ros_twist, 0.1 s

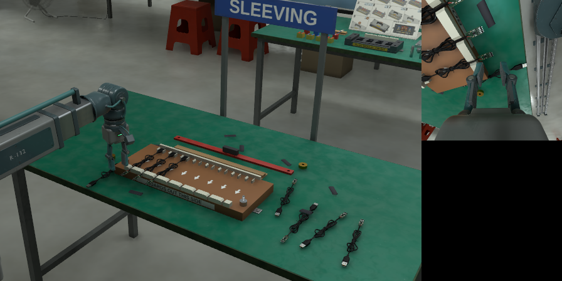R 532 261 71, 1 0 -100, -97 -24 -1, 34. Base. Camera 186 -1218 903, 37 81 -45, 91 -41 1

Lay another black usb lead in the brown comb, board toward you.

twist: {linear: {x: -0.146, y: 0.048, z: -0.022}, angular: {x: 0.03, y: 0.06, z: -1.84}}
gripper: {position: 0.034}
cmd_vel: {linear: {x: 0.000, y: 0.000}, angular: {z: 0.00}}
